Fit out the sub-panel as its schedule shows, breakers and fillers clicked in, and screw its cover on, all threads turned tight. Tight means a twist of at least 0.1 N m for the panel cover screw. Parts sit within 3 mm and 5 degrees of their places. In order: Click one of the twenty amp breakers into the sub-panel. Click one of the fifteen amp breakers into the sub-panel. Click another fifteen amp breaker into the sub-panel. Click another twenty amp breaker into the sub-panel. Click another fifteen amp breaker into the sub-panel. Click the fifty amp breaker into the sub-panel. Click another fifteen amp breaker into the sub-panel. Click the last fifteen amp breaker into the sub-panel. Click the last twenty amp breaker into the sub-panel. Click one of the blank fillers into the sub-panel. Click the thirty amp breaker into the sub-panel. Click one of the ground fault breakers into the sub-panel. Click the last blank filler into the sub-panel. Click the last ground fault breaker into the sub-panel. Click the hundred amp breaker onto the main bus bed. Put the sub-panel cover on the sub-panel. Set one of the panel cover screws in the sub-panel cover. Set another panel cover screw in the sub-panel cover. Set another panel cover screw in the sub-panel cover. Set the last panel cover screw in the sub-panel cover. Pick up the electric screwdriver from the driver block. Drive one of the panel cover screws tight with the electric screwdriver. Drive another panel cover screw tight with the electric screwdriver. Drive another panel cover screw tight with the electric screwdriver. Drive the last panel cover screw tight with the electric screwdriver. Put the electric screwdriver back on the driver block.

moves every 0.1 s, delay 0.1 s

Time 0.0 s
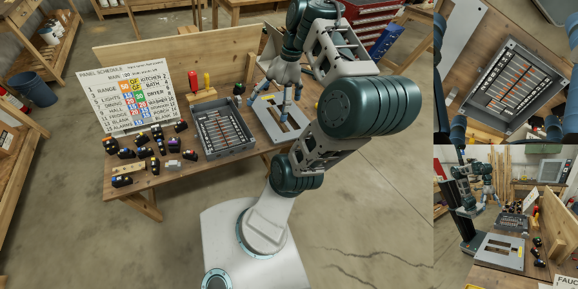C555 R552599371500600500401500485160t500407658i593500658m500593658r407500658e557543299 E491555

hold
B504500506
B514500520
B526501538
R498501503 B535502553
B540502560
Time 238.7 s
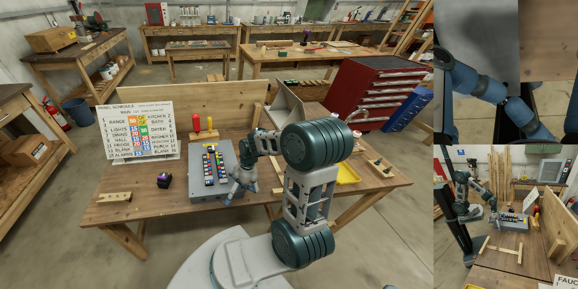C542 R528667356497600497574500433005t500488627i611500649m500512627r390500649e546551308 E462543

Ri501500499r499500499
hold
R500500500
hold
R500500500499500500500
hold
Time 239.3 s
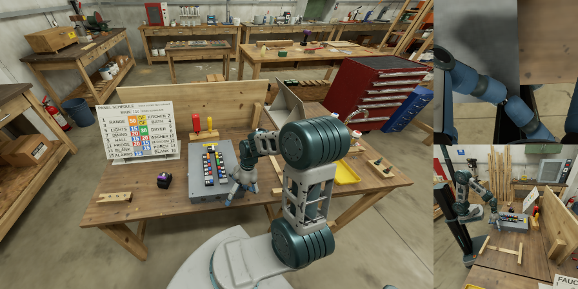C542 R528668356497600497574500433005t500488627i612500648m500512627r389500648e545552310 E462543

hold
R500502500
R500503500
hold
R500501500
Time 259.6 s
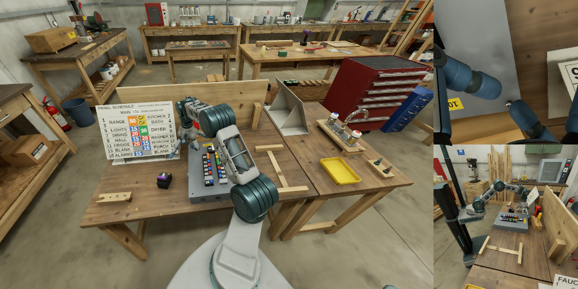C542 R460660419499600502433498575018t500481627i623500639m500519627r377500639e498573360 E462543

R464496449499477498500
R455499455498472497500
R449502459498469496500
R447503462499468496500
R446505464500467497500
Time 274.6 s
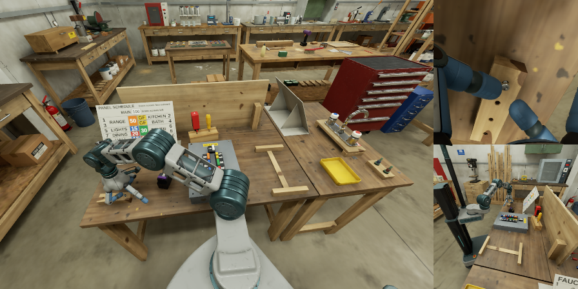C542 R390673353501600500462500407017t500482628i624500638m500518627r376500638e454581334 E462543

R499505500
hold
hold
hold
R500504500
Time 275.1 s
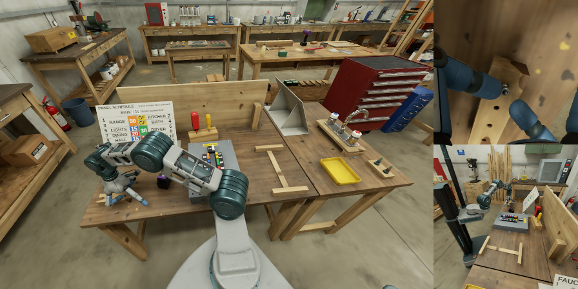C542 R388677352500600500462500407017t500482628i624500638m500518627r376500638e452583334 E462543

R499509500e497508501
R499511500e497509501
R500509500e497506501
R500505500e500502500
hold
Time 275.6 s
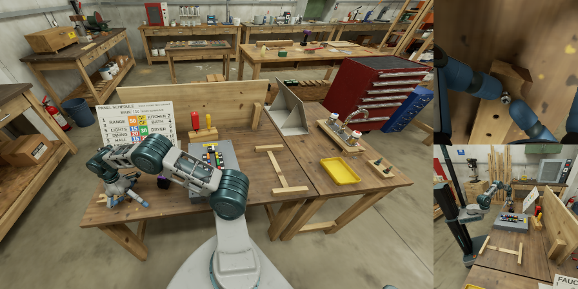C542 R388681352500600500462500407017t500482627i624500638m500518627r376500638e451586334 E462543

Rm500501500
Rt500499501m500501501
hold
Rt500503501m500497501
Rt500504501m500496501
R500501500t500505501m500495501
Rt500505500m500495500
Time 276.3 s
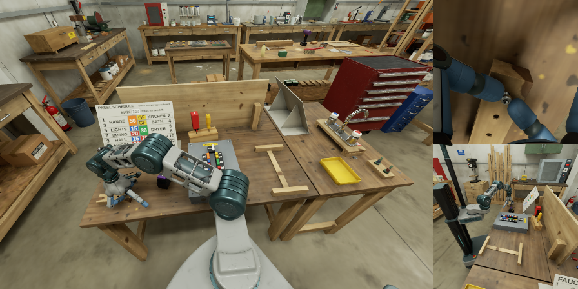C542 R388681352500600500462500407012t500485627i624500638m500516627r376500638e451585334 E462543

Rt500505500m500495500
Rt500500499i499500500m500499499
Rt500500498i496500503m500498497r504500504
Ri493500506r507500506
Rt500502499i493500505m500497498r507500506
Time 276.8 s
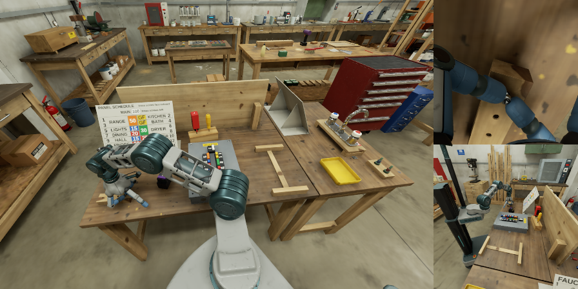C542 R388681352500600500462500407007t500487627i622500640m500513627r378500640e451585334 E462543

Ri493500505r507500505
Ri493500505r507500505
Ri494500504r507500505
R500498500i495500504r507500505
R500492500i495500503r507500505
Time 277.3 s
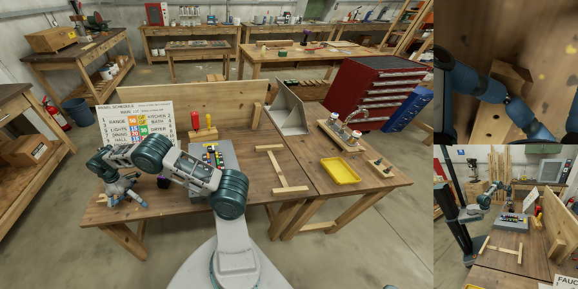C542 R388681352500600500462500407006t500488627i611500647m500513627r389500648e451585334 E462543

R500486500i495500503r506500503
R501483500i494500504r503500502
R508482500500501499500
R523480499i496500503r503500501
R539478499500502500500r501500500
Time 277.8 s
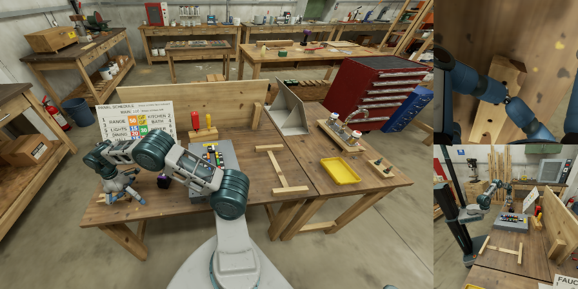C542 R390673352500600500462500408006t500488627i604500652m500513627r395500652e453582334 E462543

R551476498500503500500
R557475498500504500500r501500501
R559475497500504499500
R559474498499503499500
R559474498499503499500
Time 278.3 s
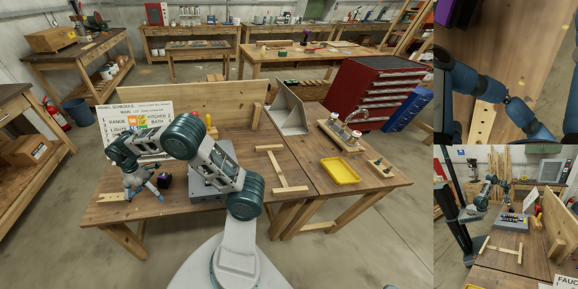C542 R417661351500600501456500410006t500488627i602500654m500513627r397500653e477566331 E462543

R559474498499503499500
R559474497500504499500
R559475497500504499500
R559475498499503499500
R557477498499503499500
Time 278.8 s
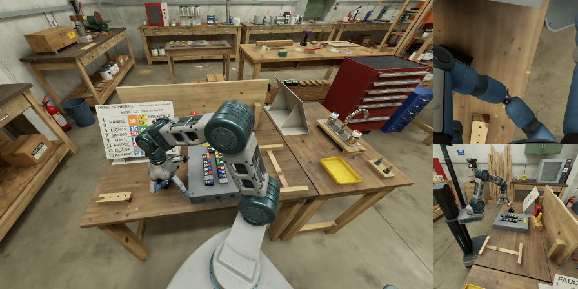C542 R445648350499600501451500413006t500488627i602500654m500513627r397500654e506553324 E462543

R554485498499503499500
R545499498499503499500
R528518499
R513533500500501499500e495505501
R504540501e486507506
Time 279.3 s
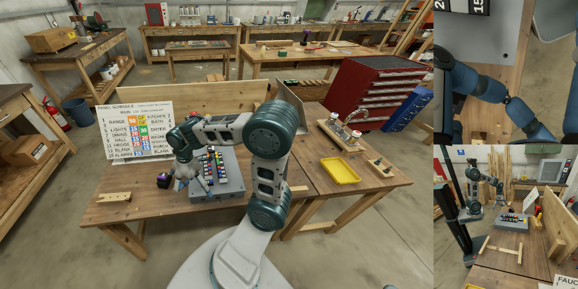C542 R470647348500600500447500415006t500488627i602500654m500513627r397500654e526549316 E462543

R501538500e483507509
R500534500e484508509
R499526500
R500514500
R500504500
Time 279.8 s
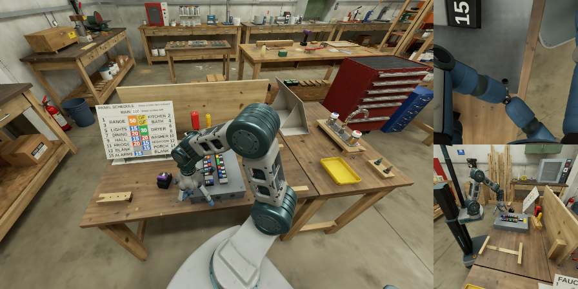C542 R471664348500600500447500415006t500488627i602500654m500513627r398500654e518553320 E462543

hold
hold
hold
hold
R500504500
R500508501
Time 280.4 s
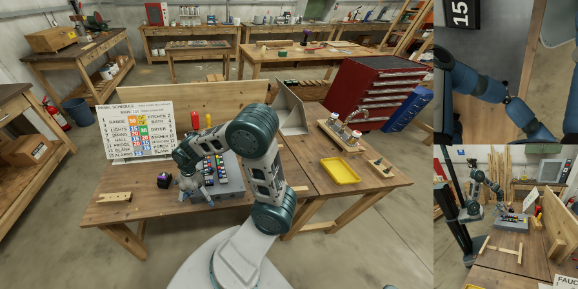C542 R471665348500600500447500415006t500488627i602500654m500513627r398500654e518553320 E462543

R500508501
R500506500
hold
hold
hold
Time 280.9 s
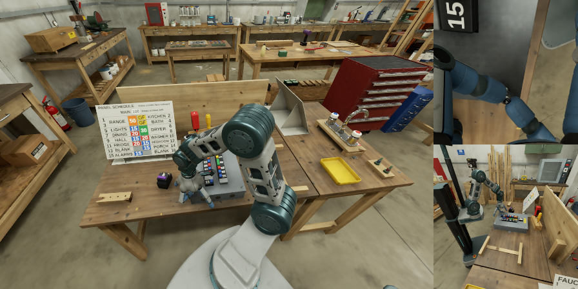C542 R471668349500600500447500415006t500488627i602500654m500513627r398500654e516554321 E462543

R500502500
R500504500
hold
hold
hold
R500502500
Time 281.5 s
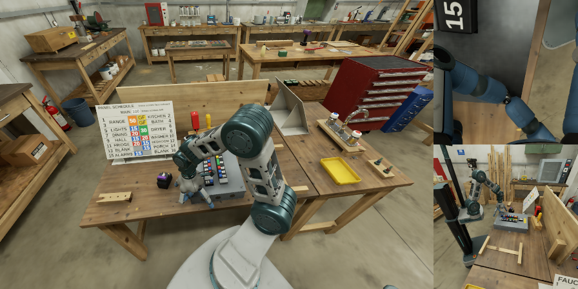C542 R471669349500600500447500415006t500488627i602500654m500513627r398500654e516554322 E462543

R500504500
hold
hold
hold
Rt500501499m500498499
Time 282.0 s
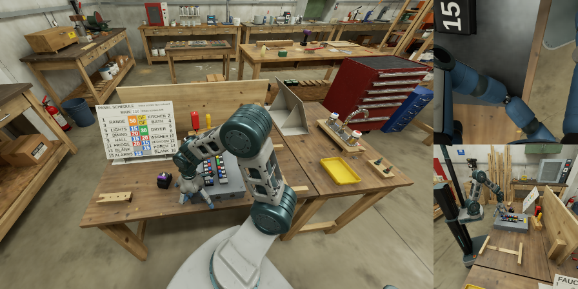C542 R471670349500600500447500415006t500488627i602500654m500513627r398500654e515554322 E462543

Rt500500499m500500499
Rt500498500m500502500
Rt500496500m500504500
Rt500495500m500505500
Ri503500498m500503500r497500498
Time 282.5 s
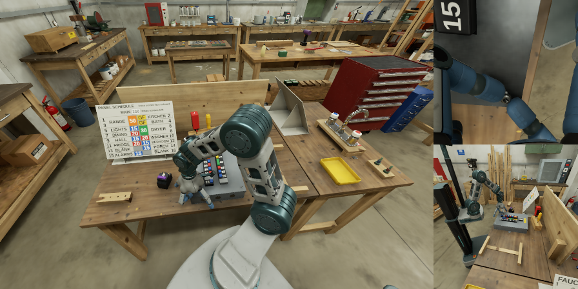C542 R471670349500600500447500415012t500485627i602500654m500516627r398500654e515554322 E462543

Ri512500492m500502500r488500492
Ri514500490r486500491
Ri514500490r486500490
Ri510500493r489500491
R500494500i507500495
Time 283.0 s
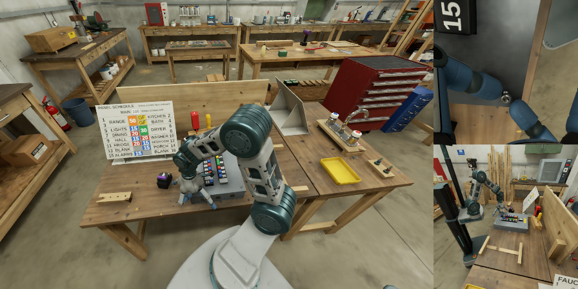C542 R471670349500600500447500415017t500482627i617500644m500519627r382500644e515554322 E462543

R500483500i505500496r495500496
R500473500
R500466500
R500462500i501500499r499500499
R500460500
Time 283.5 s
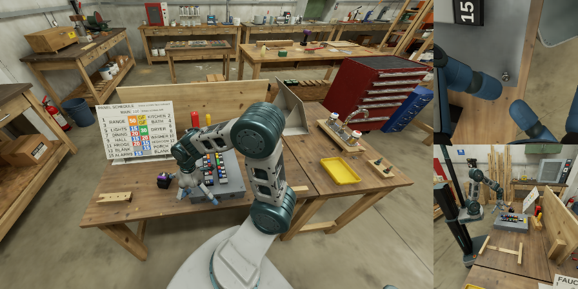C542 R471658349500600500447500415018t500482627i623500639m500519627r377500639e520551319 E462543

R500463500
R499469500
R499480500
R500491500
hold
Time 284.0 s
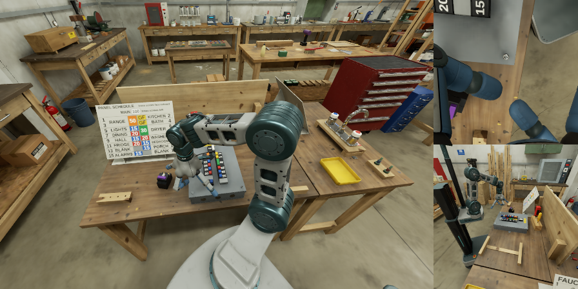C542 R471642349500600500447500415018t500482627i624500638m500519627r376500638e528548315 E462543

hold
B501500500
B510500500
B524500500
B534500502
B534500504
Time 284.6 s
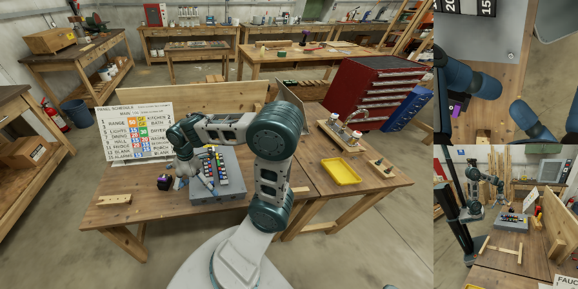C542 R470642349500600500447500415018t500482627i624500638m500519627r376500638e527548315 E462543

B524500504
hold
hold
hold
hold
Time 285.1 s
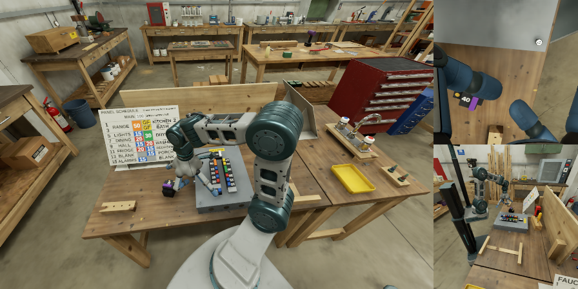C542 R471642349500600500447500415018t500482627i624500638m500519627r376500638e528548315 E462543

hold
hold
hold
hold
hold
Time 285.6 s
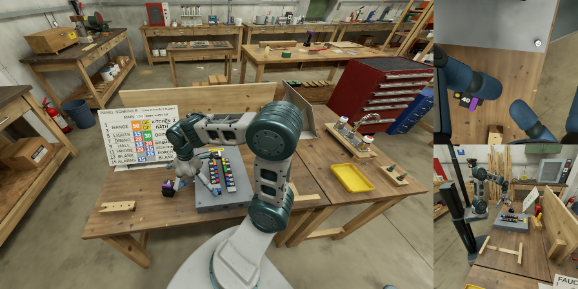C542 R471642349500600500447500415018t500482627i624500638m500519627r376500638e528548315 E462543

Rt500499501
Rt500495508i498500502m500505508r503500502
Rt500477525i489500509m500524525r511500509
Rt500452531i478500515m500552532r521500515
Rt500437520i474500516m500561522r526500516
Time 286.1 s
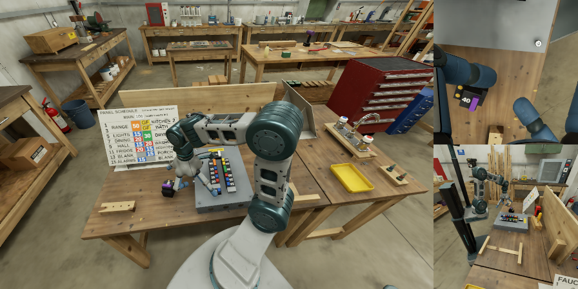C542 R471642348500600500447500415045t500467646i618500644m500531644r382500644e528548315 E462543

Rt500449505i480500511m500552506r520500511
Rt500473497m500531497
Ri495500502m500514497r505500502
hold
R500499500t500502500i495500501m500497500r505500501
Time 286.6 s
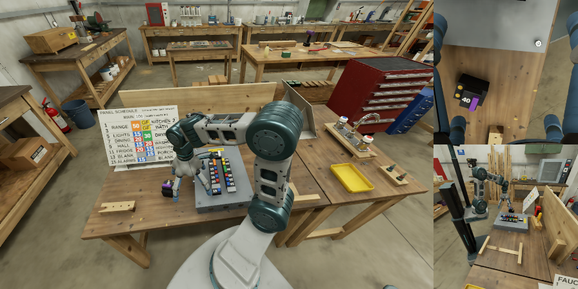C542 R471642348500600500447500415160t500407658i594500657m500592658r406500657e528548315 E462543

R501490505500502500500t500512500i488500500m500488500r513500500
R501478511501505500500t500512500i488500500m500488500
R503472526502513499500t500511499i490500499m500489499r510500499
R505474541503520498500t500511499i490500499m500489499r511500499
R506479552503523498500t500512500i489500500m500489500r512500500
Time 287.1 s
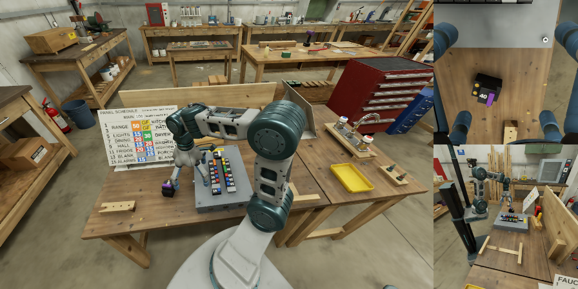C542 R471635354500600502439501421141t500420658i581500658m500580658r419500658e529548315 E462543

R507483556503523498500t500513500i488500500m500488500r512500500
R507485557504521499500t500513500i488500500m500487500r513500500
R506485558504518500500t500512500i488500500m500488500r512500500
R506485558504514500500t500512500i488500500m500488500r512500500
R505485558505511501500t500512500i488500500m500488500r512500500
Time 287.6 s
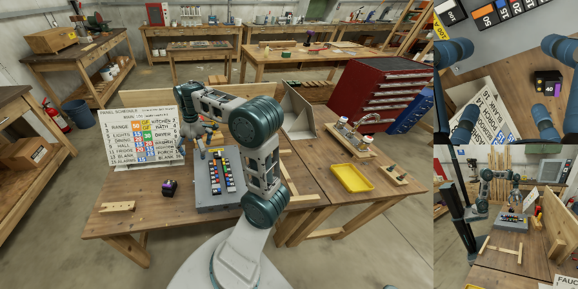C542 R475625383504600506414506450103t500440657i564500658m500562657r437500657e520550326 E462543

R505485558505509502500t500512500i488500500m500488500r512500500
R505484558506507502500t500506500i488500500m500488500r512500500
R505484558506506502500t500505500i489500500m500495500r510500500
R503486558506505501500t500504500i495500500m500495500r505500500
R502489553507504500500t500502500i497500500
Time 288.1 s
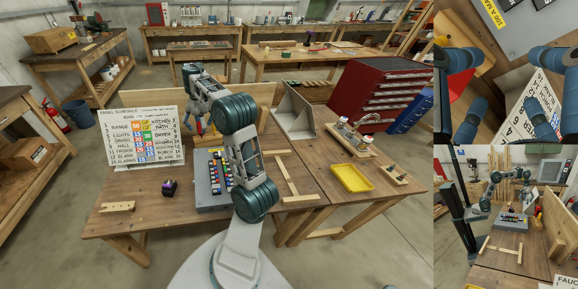C542 R478615416501599513406506466072t500455657i546500658m500546658r455500658e509556342 E462543

R500493546507503499500t500511497i483500495m500481495r517500495
R499496541507503498500t500503499i495500499m500496499r505500499
R494506540510503493500t500498501i501500501m500502501r498500501
R488517540514503488500i507500502r493500502
R487524529513502487500t500497501
